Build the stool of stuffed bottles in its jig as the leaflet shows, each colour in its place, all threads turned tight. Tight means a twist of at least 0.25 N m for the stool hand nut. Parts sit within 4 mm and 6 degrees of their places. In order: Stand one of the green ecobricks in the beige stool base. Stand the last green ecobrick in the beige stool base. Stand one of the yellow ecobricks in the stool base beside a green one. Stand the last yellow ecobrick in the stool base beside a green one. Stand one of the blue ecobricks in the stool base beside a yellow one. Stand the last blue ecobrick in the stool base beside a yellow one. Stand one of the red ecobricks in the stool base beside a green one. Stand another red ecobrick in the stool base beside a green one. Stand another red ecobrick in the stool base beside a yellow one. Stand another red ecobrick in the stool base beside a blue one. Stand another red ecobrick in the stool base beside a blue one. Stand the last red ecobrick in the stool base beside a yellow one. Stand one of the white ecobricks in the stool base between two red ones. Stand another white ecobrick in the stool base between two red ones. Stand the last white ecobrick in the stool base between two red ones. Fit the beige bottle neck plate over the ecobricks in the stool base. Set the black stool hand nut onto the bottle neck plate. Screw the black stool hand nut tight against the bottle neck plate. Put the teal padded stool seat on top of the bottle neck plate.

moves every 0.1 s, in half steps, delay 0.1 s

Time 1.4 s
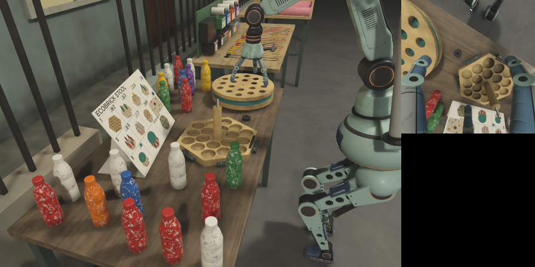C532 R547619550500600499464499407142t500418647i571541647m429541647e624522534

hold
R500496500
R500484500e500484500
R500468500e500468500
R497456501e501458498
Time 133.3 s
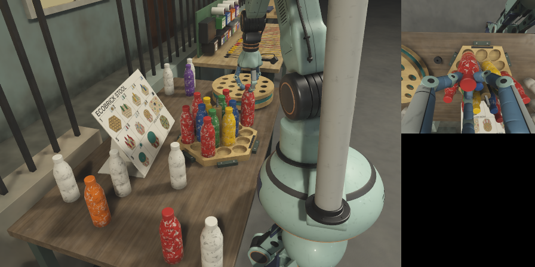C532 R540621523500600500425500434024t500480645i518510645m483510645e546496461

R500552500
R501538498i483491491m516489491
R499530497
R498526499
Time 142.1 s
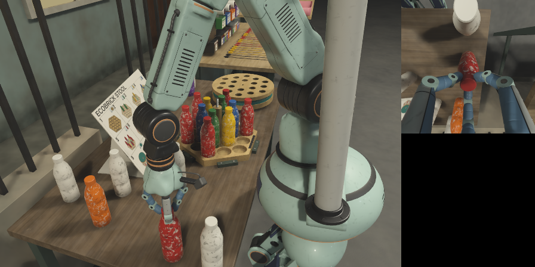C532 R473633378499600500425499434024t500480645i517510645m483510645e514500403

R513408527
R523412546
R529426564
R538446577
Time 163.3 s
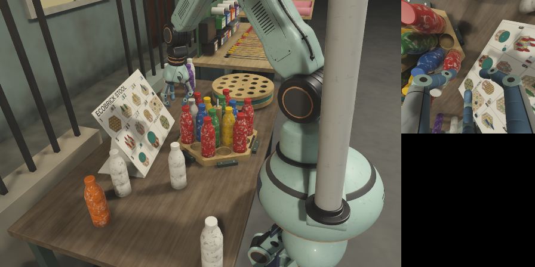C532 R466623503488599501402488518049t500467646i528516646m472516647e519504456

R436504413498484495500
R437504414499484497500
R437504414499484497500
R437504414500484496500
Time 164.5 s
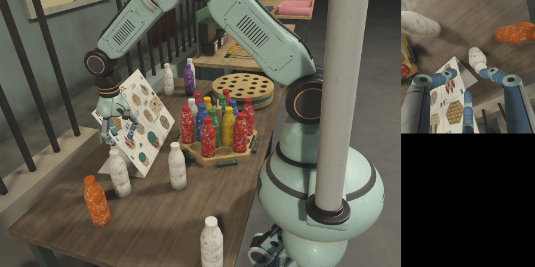C532 R427625447499600500401500483049t500467646i528516646m472516647e497513434

R488500484500498500500
hold
hold
hold
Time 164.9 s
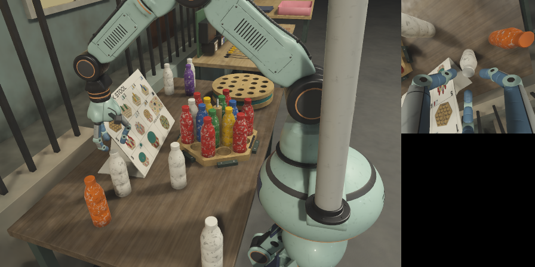C532 R424625443500600500402500481049t500467646i528516646m472516647e494515432

hold
R500516500
R501532498t500505500i496498500m504497500
R501538498497500501500
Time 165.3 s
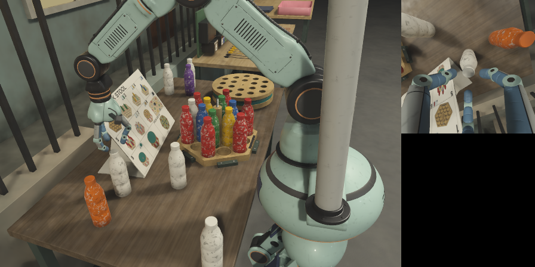C532 R424627443500600500402500481049t500467646i528516646m472516647e494516432

R501536498i492495500m504498500
R500532500t500505500i496498500m504498500
R500526500t500505500i496498500m504498500
R500514500t500501500i500499500m501500500
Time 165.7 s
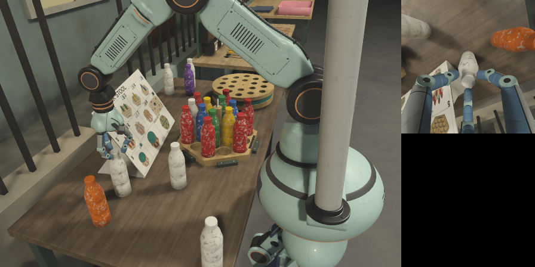C532 R424635442500600499402500481038t500473646i522513646m476514647e491519432

Rt500504499i493496498m507496498
Rt500501500i499499500m502499500
Rt500505499i495497498m506497498
Rt500509497i490494495m511494495
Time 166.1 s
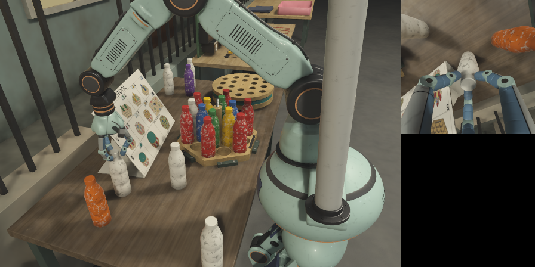C532 R424636442500600499402500481029t500477646i519511646m480511646e490520433

Rt500515493i482490490m519489489
Rt500514493i481490490m519489489
Rm518490490
hold
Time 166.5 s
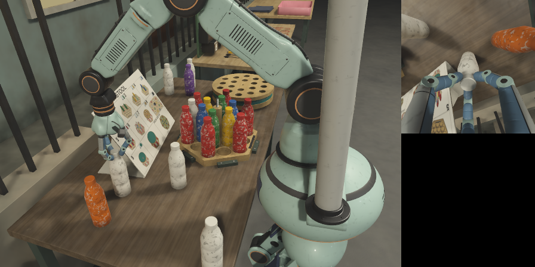C532 R424636442500600499402500481024t500480645i518510645m482510645e490520433

hold
R502476501
R503450504500498500500
R509424509502496501500
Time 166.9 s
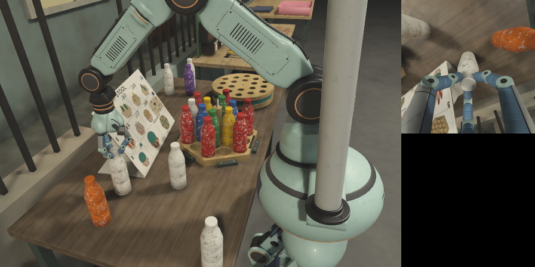C532 R424633443500600499402500481024t500480645i517510645m482510645e491519433

R518412517500496500500
R532410529500494500500
R546420541501490498500
R557436551501484498500
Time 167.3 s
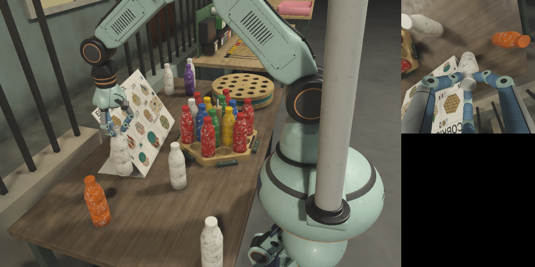C532 R429614448499600500403499476024t500480645i517510645m482510645e501509433

R564448558501480498500
R571458561501480498500
R575464563501482498500
R572466564501484498500
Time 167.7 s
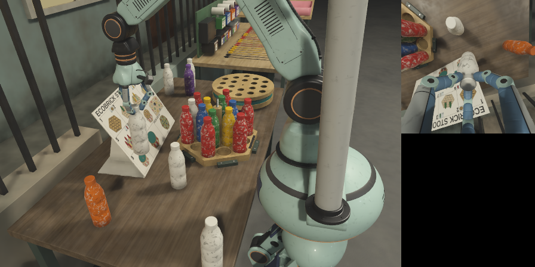C532 R444604460499600500407499463024t500480645i517510645m482510645e514500435

R572466564501486498500
R574464565501484498500
R574464565501484498500
R572466564501484498500
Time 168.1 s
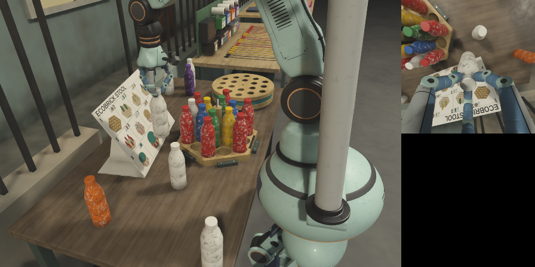C532 R460596475499600500413500452024t500480645i517510645m482510645e526494437

R572466564501484498500
R572466564501484498500
R573466562501484498500
R565470556501486498500
